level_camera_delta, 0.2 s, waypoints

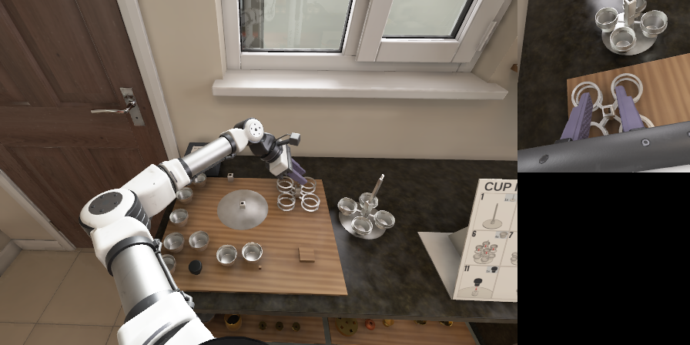R 131 522 545, 71 70 -1, -2 0 -100, 32. Base. Head -15 43. Camera 635, 0 68 73, 100 0 0

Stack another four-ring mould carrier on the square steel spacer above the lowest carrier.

R497510502500501501500 B500500500
